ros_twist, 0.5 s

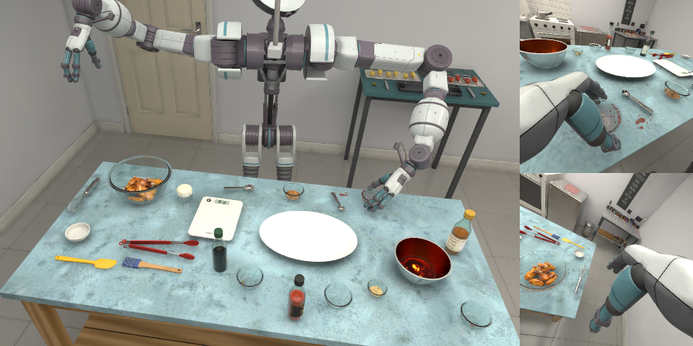R 192 -740 449, 1 0 -100, 94 -34 1, 119, tips 21 -14 152, 30 130 154, 6 130 155. L 439 399 35, -20 -62 -76, -95 30 1, 97, tips 22 1 153, 30 -116 155, 6 -116 154. Base. Camera 1627 -103 1060, -79 3 -61, 2 100 3

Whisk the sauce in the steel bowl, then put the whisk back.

right_twist: {linear: {x: 0.000, y: 0.000, z: 0.000}, angular: {x: 0.00, y: 0.00, z: 0.00}}
right_gripper: {position: 0.119}
right_thumb: {thumb_x: 0.000, thumb_y: 0.000, thumb_z: 0.000}
right_index: {index_x: 0.000, index_y: 0.000, index_z: 0.000}
right_middle: {middle_x: 0.000, middle_y: 0.000, middle_z: 0.000}
left_twist: {linear: {x: 0.000, y: 0.000, z: 0.044}, angular: {x: 0.00, y: 0.00, z: 0.00}}
left_gripper: {position: 0.097}
left_thumb: {thumb_x: 0.000, thumb_y: 0.000, thumb_z: 0.000}
left_index: {index_x: 0.000, index_y: 0.000, index_z: 0.000}
left_middle: {middle_x: 0.000, middle_y: 0.000, middle_z: 0.000}
cmd_vel: {linear: {x: 0.000, y: 0.000}, angular: {z: 0.000}}
